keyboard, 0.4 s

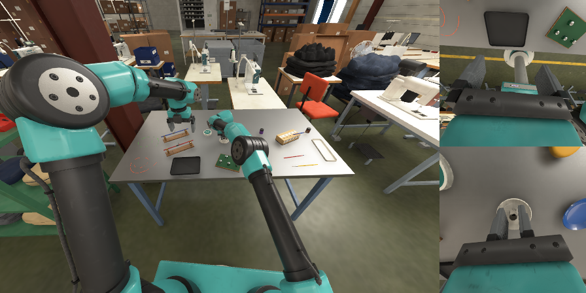R 30 651 808, -1 97 26, 100 -1 7, 22. L -179 417 585, 0 100 0, 100 0 -8, 94. Camera 687, 0 68 74, 100 0 0

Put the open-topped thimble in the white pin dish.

R> d10 r60 s18 z52
